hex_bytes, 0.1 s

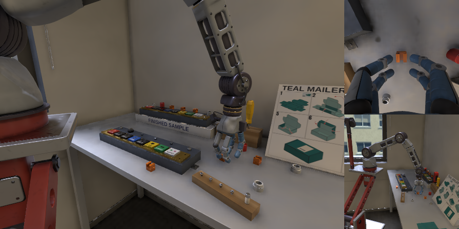R 199 294 548, 0 100 1, 79 0 61, 36, tips 18 -26 147, 18 26 147, -18 26 147, -18 -26 147. Camera 324, 0 25 97, 100 1 0

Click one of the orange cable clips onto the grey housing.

7FE7FD81D800800800B8780080E8008007F17FF8007F17FF80080F7FF
